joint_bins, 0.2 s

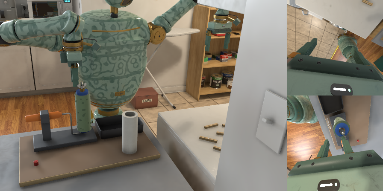R joints 132 65 -103 116 -114 124 -71, 417 -314 248, 0 0 -100, 98 -20 0, 40. L joints 3 131 14 106 162 -101 53, 411 389 305, 0 0 -100, 0 -100 0, 110. Torso joints 282. Base. Camera 1393 -608 635, -78 48 -40, 51 86 4

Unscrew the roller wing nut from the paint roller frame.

125 120 129 119 128 125 127 93 128 128 128 128 128 128 128 255 128 128 128 128
